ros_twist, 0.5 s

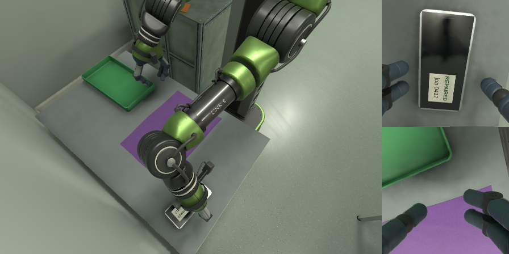R 432 -110 104, 0 0 -100, -96 28 0, 37, tips 0 -28 145, 12 27 147, -12 27 147. L 659 228 50, -1 0 -100, 10 100 0, 74, tips 0 46 146, 12 -45 146, -12 -45 146. Base. Camera 730 287 619, -39 -30 -87, -62 78 0

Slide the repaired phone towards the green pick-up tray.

right_twist: {linear: {x: 0.000, y: 0.000, z: 0.000}, angular: {x: 0.00, y: 0.00, z: 0.00}}
right_gripper: {position: 0.038}
right_thumb: {thumb_x: 0.000, thumb_y: 0.000, thumb_z: 0.000}
right_index: {index_x: 0.000, index_y: 0.000, index_z: 0.000}
right_middle: {middle_x: 0.000, middle_y: 0.000, middle_z: 0.000}
left_twist: {linear: {x: 0.001, y: -0.003, z: -0.052}, angular: {x: 0.00, y: -0.01, z: -0.01}}
left_gripper: {position: 0.074}
left_thumb: {thumb_x: 0.000, thumb_y: 0.000, thumb_z: 0.000}
left_index: {index_x: 0.000, index_y: 0.000, index_z: 0.000}
left_middle: {middle_x: 0.000, middle_y: 0.000, middle_z: 0.000}
cmd_vel: {linear: {x: 0.000, y: 0.000}, angular: {z: 0.000}}
